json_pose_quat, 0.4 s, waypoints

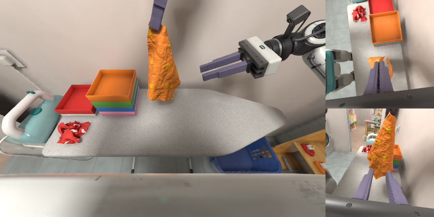R 450 -141 1115, 0 92 -39, 100 0 0, 33. L 455 17 1250, 0 30 -95, 100 1 0, 2. Base. Head 0 55. Camera 142 0 1343, 57 0 -82, 0 -100 0
{"right": {"position": [0.450, -0.141, 1.115], "rotation": [0.390, -0.589, -0.590, -0.390], "gripper": 0.033}, "left": {"position": [0.455, 0.017, 1.250], "rotation": [0.108, -0.695, -0.702, -0.109], "gripper": 0.002}, "base": [0.000, 0.000, 0.000], "head": [0.001, 0.959]}

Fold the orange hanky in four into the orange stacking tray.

{"left": {"position": [0.456, 0.017, 1.250], "rotation": [0.108, -0.696, -0.702, -0.109], "gripper": 0.000}, "head": [-0.001, 0.958]}
